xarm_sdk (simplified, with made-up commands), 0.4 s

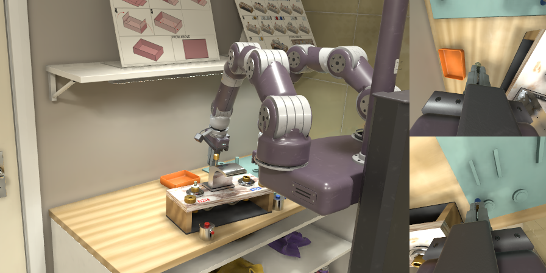R 464 -152 54, 0 0 -100, -6 -100 0, 8. L 571 12 126, 26 -7 -96, -96 6 -26, 7. Base. Camera -652 937 686, 78 -56 -29, -58 -82 4
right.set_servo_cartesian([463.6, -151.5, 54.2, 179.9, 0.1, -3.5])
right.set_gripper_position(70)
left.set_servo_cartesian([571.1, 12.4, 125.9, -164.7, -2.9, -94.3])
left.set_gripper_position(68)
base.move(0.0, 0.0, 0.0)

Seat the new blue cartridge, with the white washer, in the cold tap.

right.set_servo_cartesian([464.1, -151.3, 73.7, 179.9, 0.1, -3.5])
right.set_gripper_position(59)
left.set_servo_cartesian([665.0, 28.4, 91.8, -155.2, -4.4, -94.9])
left.set_gripper_position(44)
base.move(-0.1, 0.0, 0.0)
